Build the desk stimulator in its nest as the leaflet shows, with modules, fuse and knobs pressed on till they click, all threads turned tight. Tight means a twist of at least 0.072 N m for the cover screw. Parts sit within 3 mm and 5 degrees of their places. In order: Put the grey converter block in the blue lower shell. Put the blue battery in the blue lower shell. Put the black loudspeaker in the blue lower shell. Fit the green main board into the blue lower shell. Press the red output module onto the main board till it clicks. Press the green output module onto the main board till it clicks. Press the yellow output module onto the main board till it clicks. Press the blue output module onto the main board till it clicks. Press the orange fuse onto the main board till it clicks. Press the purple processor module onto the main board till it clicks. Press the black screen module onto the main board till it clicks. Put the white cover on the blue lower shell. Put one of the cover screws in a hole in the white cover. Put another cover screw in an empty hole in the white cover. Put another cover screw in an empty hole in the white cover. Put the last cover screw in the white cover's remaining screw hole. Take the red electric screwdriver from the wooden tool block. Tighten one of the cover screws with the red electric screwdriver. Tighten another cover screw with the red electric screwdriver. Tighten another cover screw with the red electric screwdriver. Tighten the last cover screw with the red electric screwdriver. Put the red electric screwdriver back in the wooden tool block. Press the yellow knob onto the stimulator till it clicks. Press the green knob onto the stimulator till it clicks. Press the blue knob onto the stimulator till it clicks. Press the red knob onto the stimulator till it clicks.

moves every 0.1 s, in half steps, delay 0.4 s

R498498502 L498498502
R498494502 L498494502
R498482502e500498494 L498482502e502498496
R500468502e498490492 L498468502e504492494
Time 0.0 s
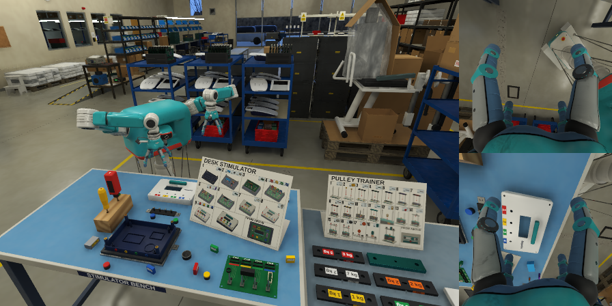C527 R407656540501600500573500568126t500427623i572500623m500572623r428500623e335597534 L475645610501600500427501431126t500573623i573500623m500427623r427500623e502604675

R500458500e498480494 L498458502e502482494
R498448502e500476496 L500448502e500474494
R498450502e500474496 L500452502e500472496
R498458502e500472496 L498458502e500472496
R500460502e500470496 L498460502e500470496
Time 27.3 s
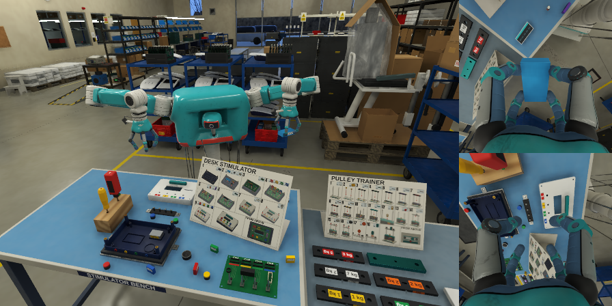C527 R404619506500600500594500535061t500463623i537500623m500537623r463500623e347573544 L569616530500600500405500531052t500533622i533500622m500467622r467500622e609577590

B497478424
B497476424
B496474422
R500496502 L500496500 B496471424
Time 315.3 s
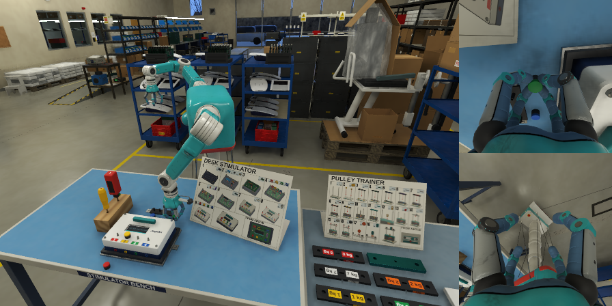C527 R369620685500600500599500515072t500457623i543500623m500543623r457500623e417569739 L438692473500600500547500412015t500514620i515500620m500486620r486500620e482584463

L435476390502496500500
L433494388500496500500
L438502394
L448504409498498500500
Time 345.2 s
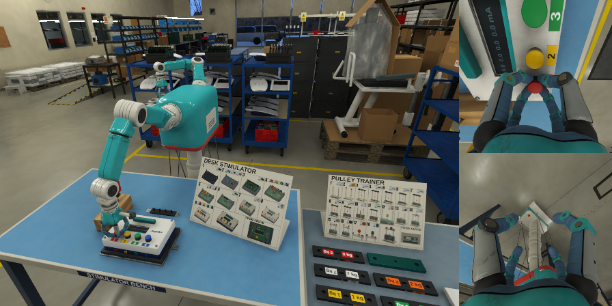C527 R375620725500600500597500477072t500457623i543500623m500543623r457500623e440569758 L391680435498600502554503416015t500514621i514500620m500485621r486500621e409574479

Lt500497499i495500498m500506498r506500498
Lt500501500i501500500m500499500r499500500
Lt500502500i502500500m500498500r498500500
Lt500503499i502500499m500497499r497500499
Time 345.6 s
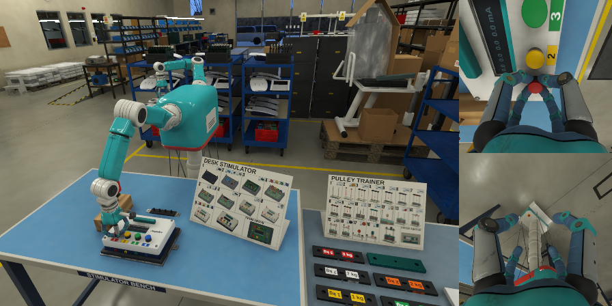C527 R375620725500600500597500477072t500457623i543500623m500543623r457500623e440569758 L391680435498600502554503416015t500514621i514500620m500485621r486500621e409573479

Lt500505500i505500500m500495500r494500500
Lt500508501i508500501m500493501r492500501
Li507500502
Lt500504501
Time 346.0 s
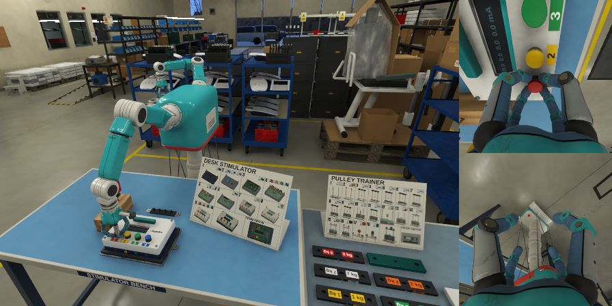C527 R375620725500600500597500477072t500457623i543500623m500543623r457500623e440569758 L390680435498600502554503416020t500516621i517500621m500483622r483500622e409573479

Lt500502501m500498501r498500501
L502488500
L502464500
L502436500i501500500m500499500
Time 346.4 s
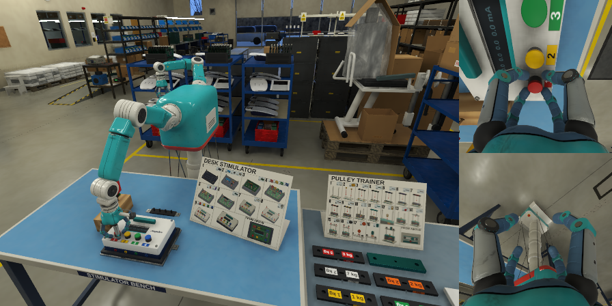C527 R375620725500600500597500477072t500457623i543500623m500543623r457500623e440569758 L390680435498600502554503416033t500523622i523500622m500477622r477500622e409573479

L502408500
L500394500
L500398500
L500412500
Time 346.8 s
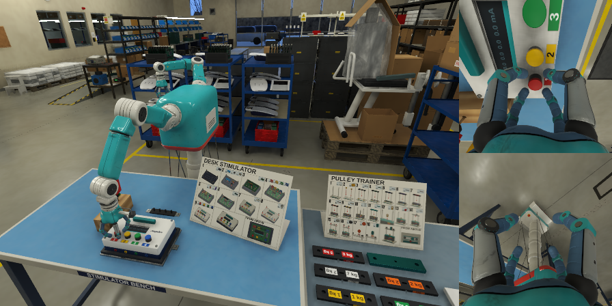C527 R375620725500600500597500477072t500457623i543500623m500543623r457500623e440569758 L391677435498600502553503415037t500525623i525500623m500475623r475500623e411571480

L500432500
L500452498
L500476498
hold
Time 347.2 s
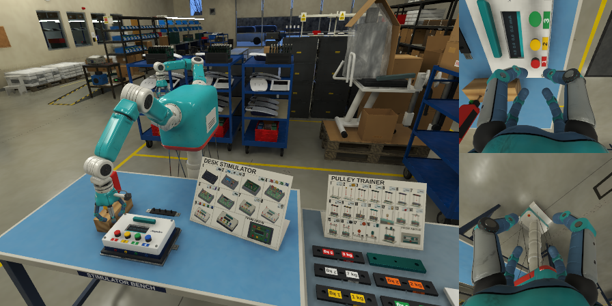C527 R375620725500600500597500477072t500457623i543500623m500543623r457500623e440569758 L391656435498600501553502415038t500525623i526500623m500474623r475500623e417560486

hold
hold
hold
hold
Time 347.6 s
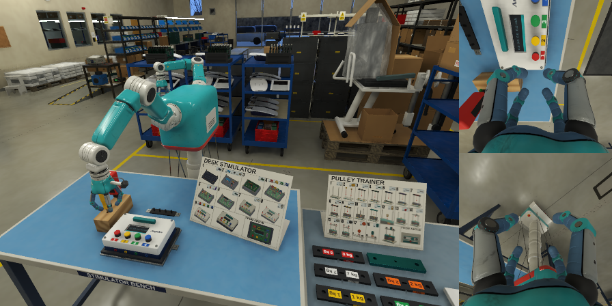C527 R375620725500600500597500477072t500457623i543500623m500543623r457500623e440569758 L391646435498600501553502416038t500525623i526500623m500474623r475500623e419555489

hold
hold
hold
hold
